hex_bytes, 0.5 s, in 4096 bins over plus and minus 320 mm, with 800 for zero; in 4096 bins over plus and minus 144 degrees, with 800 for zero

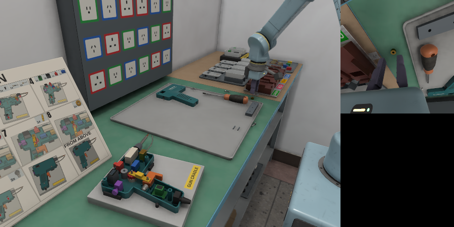R 344 372 929, 0 100 0, -62 0 -79, 26. Base. Camera 414, 1 46 89, 100 -1 0

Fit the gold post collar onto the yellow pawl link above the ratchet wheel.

7FD7EE8A080080080EA50800800800
